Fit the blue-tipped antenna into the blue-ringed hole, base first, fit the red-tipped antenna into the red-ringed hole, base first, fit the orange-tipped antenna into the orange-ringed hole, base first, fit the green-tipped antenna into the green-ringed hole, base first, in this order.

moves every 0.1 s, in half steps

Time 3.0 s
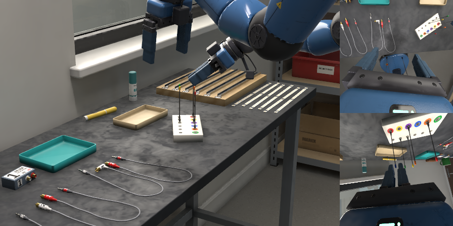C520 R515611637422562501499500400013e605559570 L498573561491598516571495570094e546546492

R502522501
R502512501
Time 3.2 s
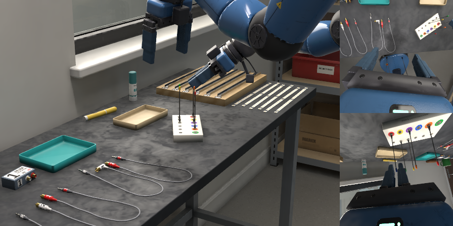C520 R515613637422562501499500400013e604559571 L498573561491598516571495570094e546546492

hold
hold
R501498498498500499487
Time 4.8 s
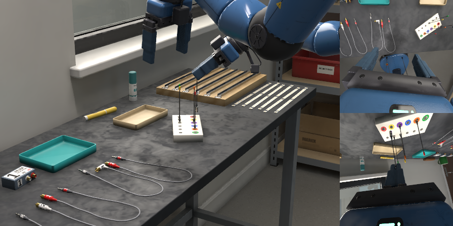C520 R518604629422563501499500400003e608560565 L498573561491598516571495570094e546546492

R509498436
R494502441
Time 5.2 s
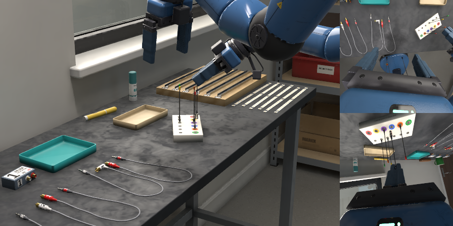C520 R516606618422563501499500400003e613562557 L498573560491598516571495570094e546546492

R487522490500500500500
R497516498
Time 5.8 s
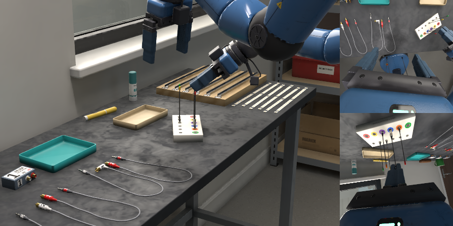C520 R515609618422563501498500400003e612562557 L498573561491598516571495570094e546546492

hold
R500504500
R500508500
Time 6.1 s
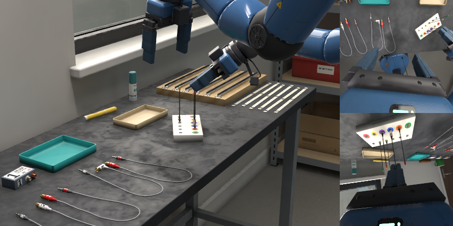C520 R515609618422563501499500400003e612562557 L498573561491598516571495570094e546546492

R500510500
R501508498
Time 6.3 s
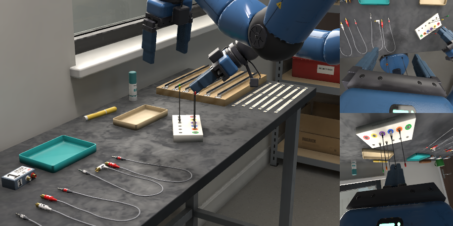C520 R515610618422563501499500400003e612562557 L498573561491598516571495570094e546546492

R501508498
R500510500
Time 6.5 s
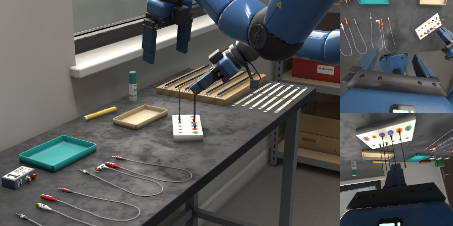C520 R515611618422563501498500400003e612562557 L498573561491598516571495570094e546546492

R502510501
R502508501
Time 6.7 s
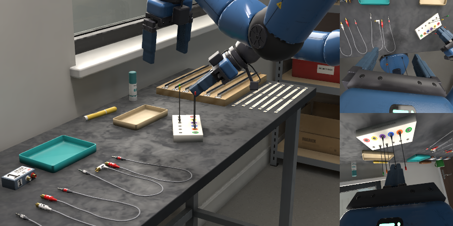C520 R515613618422563501499500400003e612562557 L498573561491598516571495570094e546546492

R500504500
hold
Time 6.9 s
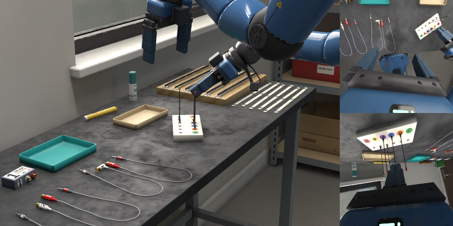C520 R515613618422563501498500400003e612562557 L498573561491598516571495570094e546546492

hold
R500502500500500500511
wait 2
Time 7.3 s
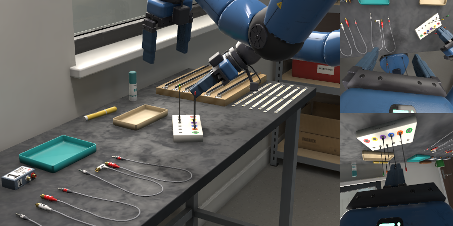C520 R515613618422562501498500400003e612562557 L498573560491598516571495570094e546546492

hold
hold
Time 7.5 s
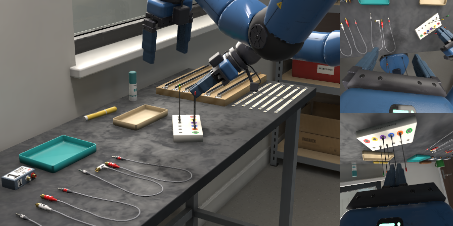C520 R515613618422563501498500400006e612562557 L498573560491598516571495570094e546546492

hold
hold
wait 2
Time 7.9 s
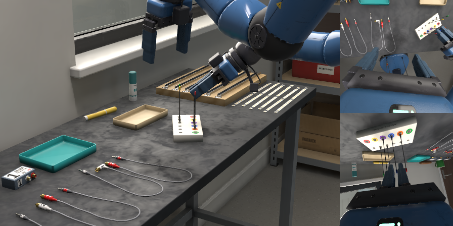C520 R515613618422563501498500400014e612562557 L498573561491598516571495570094e546546492

R501476498
R501454498
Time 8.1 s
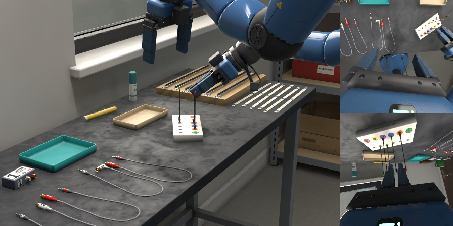C520 R515611618422563501498500400014e612562557 L498573561491598516571495570094e546546492

R501450489
R500460479
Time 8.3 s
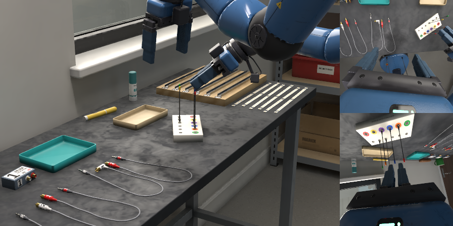C520 R516606617422563501498500400014e613562556 L498573561491598516571495570094e546546492

R500482472
R501500470
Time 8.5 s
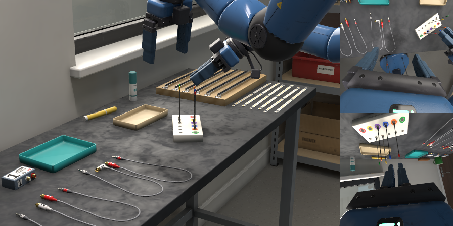C520 R516603614422563501498500400014e615562554 L498573561491598516571495570094e546546492

R501508482
R499508495
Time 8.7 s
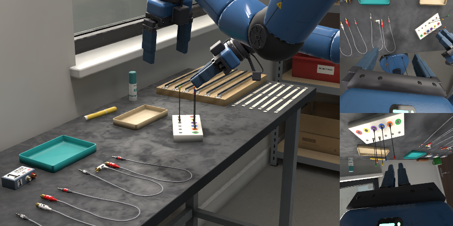C520 R516604612422563501498500400014e616562552 L498573560491598516571495570094e546546492

R500506500
hold
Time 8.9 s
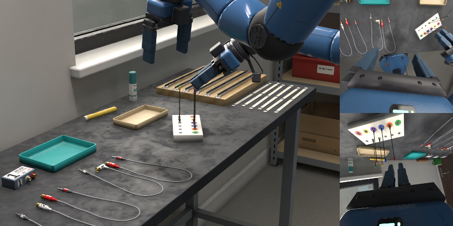C520 R516605612422563501498500400014e616562553 L498573561491598516571495570094e546546492

hold
hold
hold
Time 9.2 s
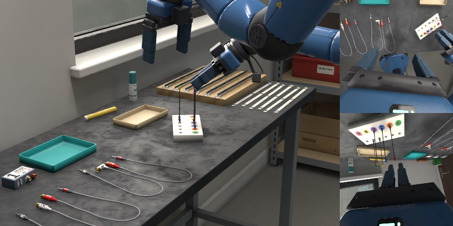C520 R516605612422563501498500400014e616562553 L498573561491598516571495570094e546546492

hold
R500520500
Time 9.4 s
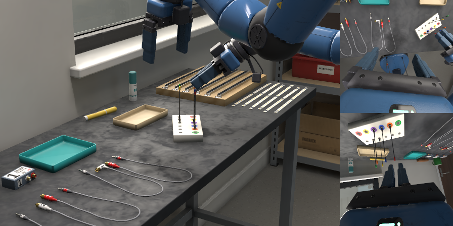C520 R516605612422563501498500400014e616562553 L498573561491598516571495570094e546546492

R500540500
R500536500
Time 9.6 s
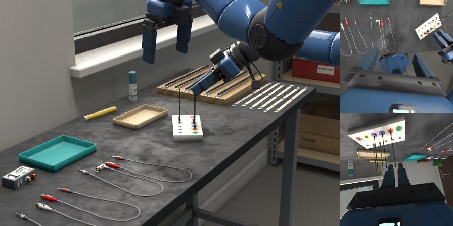C520 R516610612422563501499500400014e615562553 L498573561491598516571495570094e546546492

R500524500501500498500
R500512500
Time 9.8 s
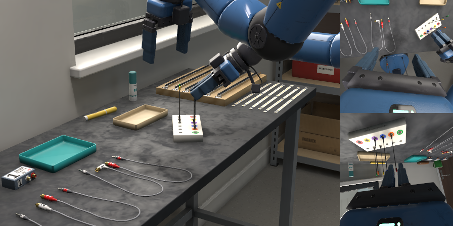C520 R516613612422563501499500400014e615562553 L498573561491598516571495570094e546546492

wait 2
R501500498500500500486
hold
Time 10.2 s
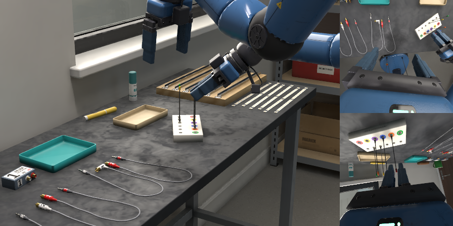C520 R516613612422563501498500400014e615562553 L498573561491598516571495570094e546546492

hold
hold
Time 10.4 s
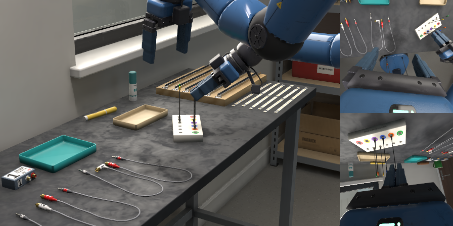C520 R516613611422563501498500400004e615562553 L498573561491598516571495570094e546546492

hold
hold
hold
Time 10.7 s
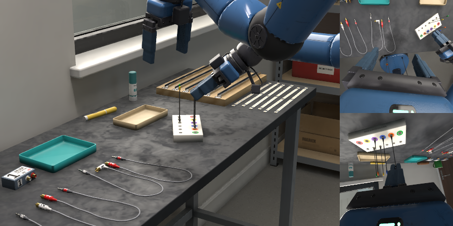C520 R516613611422563501498500400003e615562553 L498573561491598516571495570094e546546492

hold
R500482500
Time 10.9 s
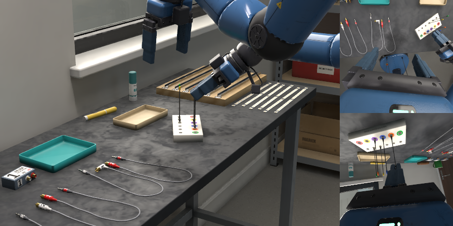C520 R516612611423563501498500400003e615562553 L498573561491598516571495570094e546546492

R499464502
R490460510
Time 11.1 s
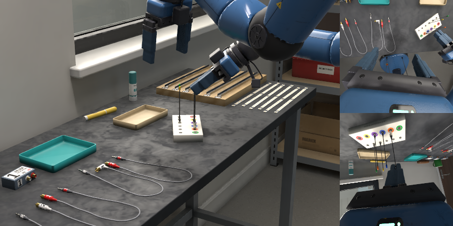C520 R515608612423563501498500400003e615562553 L498573561491598516571495570094e546546492

R482464524
R481476549
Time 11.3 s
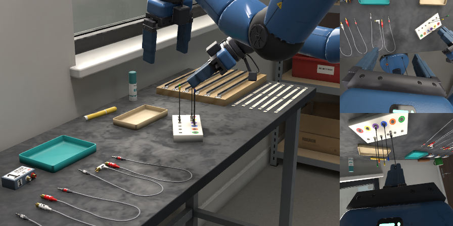C520 R513604615422563501499500400003e613562555 L498573560491598516571495570094e546546492

R488492574
R501500583
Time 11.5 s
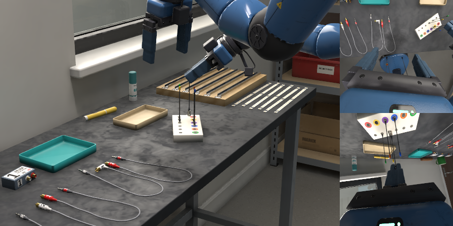C520 R512604624422563501499500400003e609561561 L498573560491598516571495570094e546546492

R514502581
R518510561
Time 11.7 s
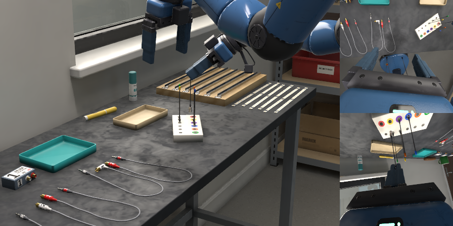C520 R514604633422563501499500400003e606560566 L498573561491598516571495570094e546546492

R515520538
R508520518
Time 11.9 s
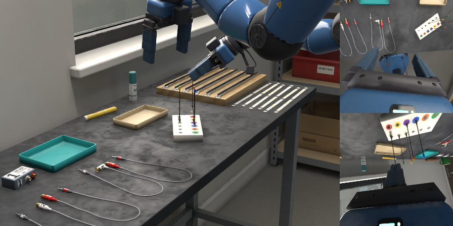C520 R515607636422563501499500400003e605559570 L498573561491598516571495570094e546546492

R504514505
R500508500
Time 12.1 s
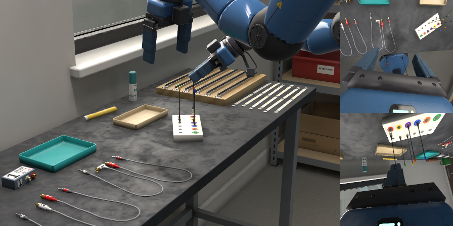C520 R515608637422563501499500400003e605559570 L498573560491598516571495570094e547546492

hold
hold
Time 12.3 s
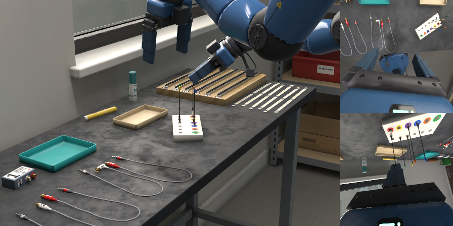C520 R515609637423563501499500400003e605559570 L498573560491598516571495570094e546546492

hold
hold
R501502498
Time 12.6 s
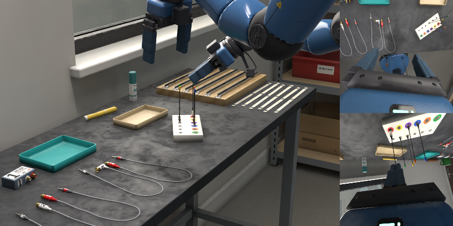C520 R515609637422563501499500400003e605559570 L498573561491598516571495570094e546546492

R501508498
R501510498
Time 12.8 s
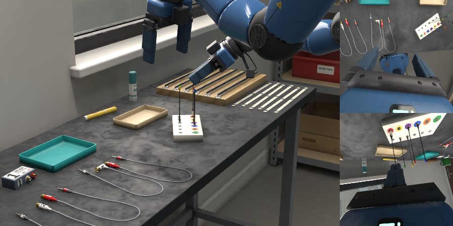C520 R515610636423563501499500400003e605559570 L498573561491598516571495570094e546546492

R500508500
R500508500
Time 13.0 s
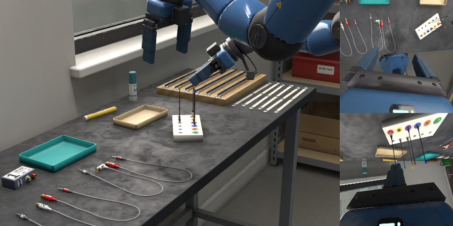C520 R515611636423563501499500400003e605559570 L498573561491598516571495570094e546546492

R500508500
R500510500
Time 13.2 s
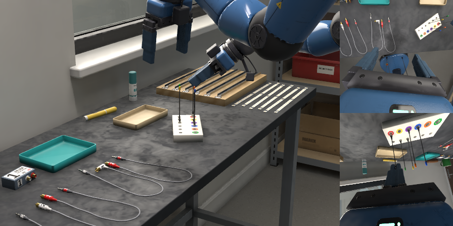C520 R515612636422563501498500400003e604559571 L498573561491598516571495570094e546546492

R500508500
R501504498
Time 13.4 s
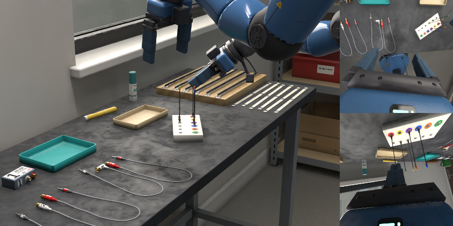C520 R515613636422563501499500400003e604559571 L498573561491598516571495570094e546546492

hold
hold
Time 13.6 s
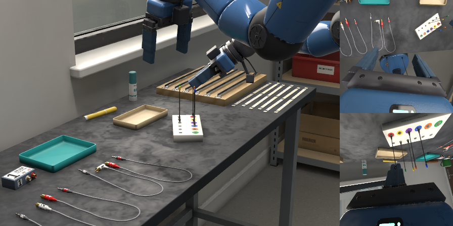C520 R515613636422563501499500400003e604559571 L498573561491598516571495570094e546546492

hold
R500502500500500500511
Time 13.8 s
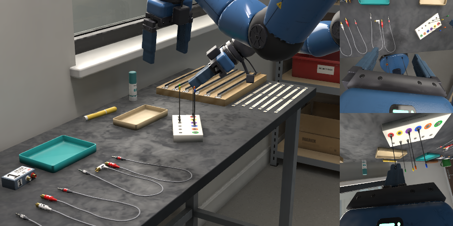C520 R515613636422563501499500400003e604559571 L498573561491598516571495570094e546546492

hold
hold
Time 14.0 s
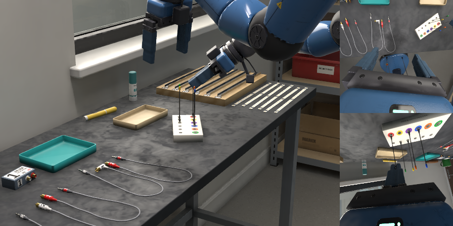C520 R515613636422563501499500400003e604559571 L498573560491598516571495570094e546546492

hold
hold
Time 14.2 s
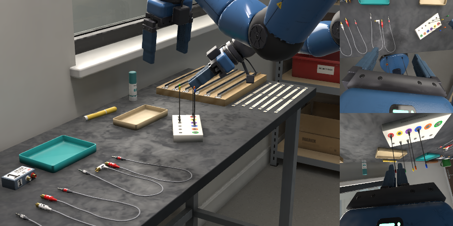C520 R515613636422563501499500400014e604559571 L498573561491598516571495570094e547546492

hold
R500498500
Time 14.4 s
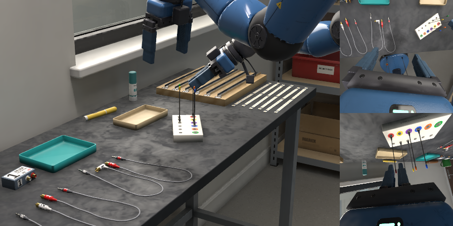C520 R515613636422563501499500400014e604559571 L498573561491598516571495570094e546546492

hold
R500498500
hold
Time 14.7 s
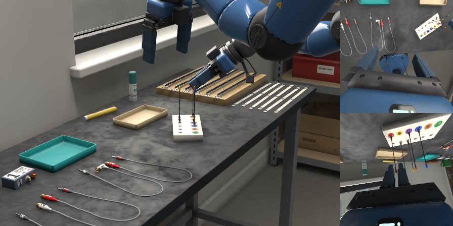C520 R515613636422563501499500400014e604559571 L498573561491598516571495570094e546546492

hold
R500476500
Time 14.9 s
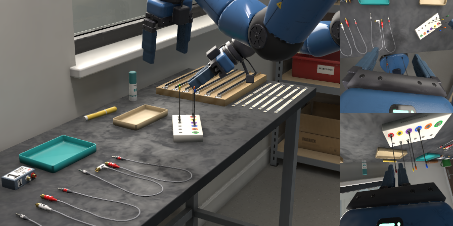C520 R515612636422563501499500400014e604559571 L498573561491598516571495570094e546546492

R501454498
R501452487
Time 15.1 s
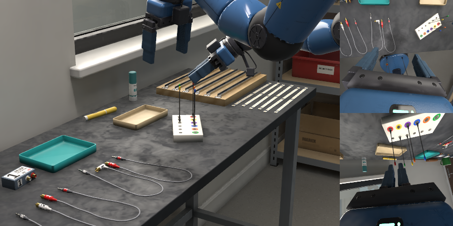C520 R515607636422563502498500400014e605559570 L498573561491598516571495570094e546546492

R500462475
R501478462
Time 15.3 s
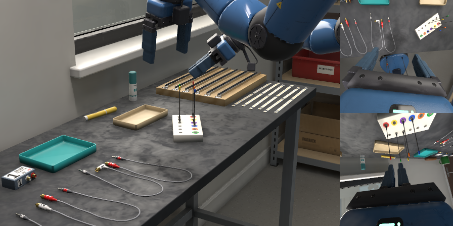C520 R515603633423563502498500400014e606560567 L498573561491598516571495570094e546546492

R500492452
R500502456
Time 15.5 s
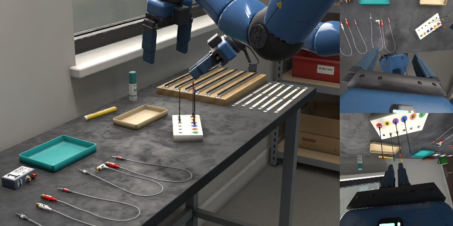C520 R515603627423563501498500400014e608561563 L498573561491598516571495570094e546546492

R500506468498500499500
R499508481
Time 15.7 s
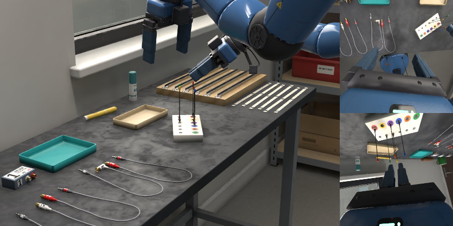C520 R515604624423564501498500400014e610561561 L498573560491598516571495570094e546546492

R501510494
hold
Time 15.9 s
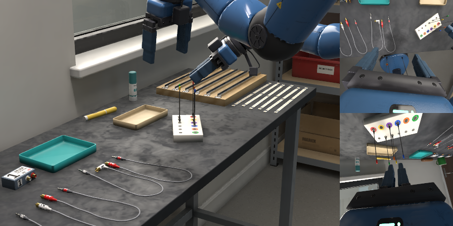C520 R515605624423564501498500400014e610561560 L498573561491598516571495570094e546546492

hold
hold
hold
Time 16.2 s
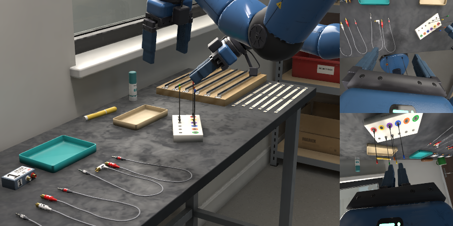C520 R515605624423564501498500400014e610561561 L498573561491598516571495570094e546546492

R500520500
R499540502
